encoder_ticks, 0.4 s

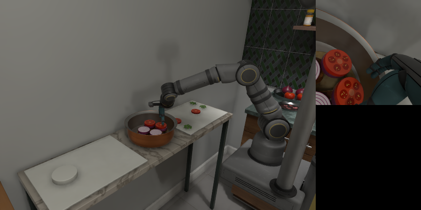R joints -37 27 -1 88 -42 63 96, 510 203 84, 1 -1 -100, 75 -66 2, 67, tips 13 0 104, 18 79 105, 4 79 105. Torso joints 452. Base. Camera -152 936 586, 63 -67 -40, -72 -69 2
1629,2356,2038,3047,1572,2760,3145,67,13,0,104,18,79,105,4,79,105,452,0,0,2048

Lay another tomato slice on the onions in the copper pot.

1704,2282,1997,3094,1595,2757,3095,67,13,0,104,18,79,105,4,79,105,452,0,0,2048
